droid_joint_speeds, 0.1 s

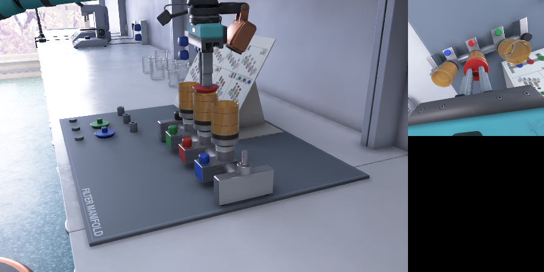R joints 20 11 75 0 94 -14, 724 -242 210, 0 0 -100, 10 99 0, 14. Base. Camera 410 -1029 391, 34 87 -35, 93 -37 -2

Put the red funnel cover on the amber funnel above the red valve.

[-0.01, -0.01, 0.05, 0.00, -0.05, 0.01, 0.93, 0.000, 0.000, 0.00]
